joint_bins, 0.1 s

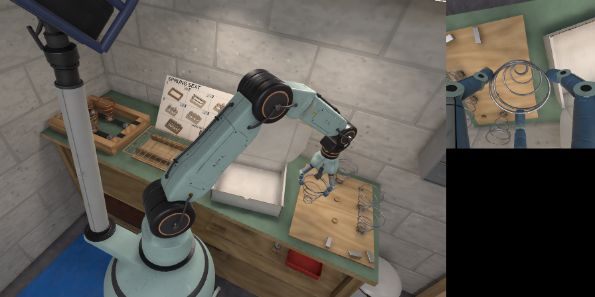R joints 41 31 89 6 54 -96, 402 -360 980, 0 -1 -100, 62 79 -1, 88, tips 0 -54 147, 45 25 147, -44 25 147. Torso joints 277. Base. Camera -355 -264 1715, 69 27 -67, 42 -91 7

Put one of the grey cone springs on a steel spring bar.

122 118 139 127 126 134 132 128 128 128 128 128 128 128 128 128 128 128 128 128
